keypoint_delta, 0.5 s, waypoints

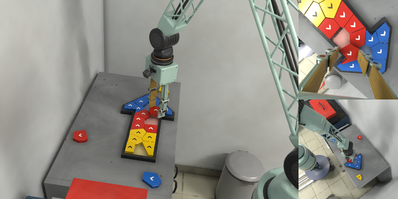R 97 823 1037, 1 100 0, -51 1 86, 62. Base. Camera 886, 5 60 80, 100 -8 0

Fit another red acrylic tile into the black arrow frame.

R500515500495500509504500492 B500500500
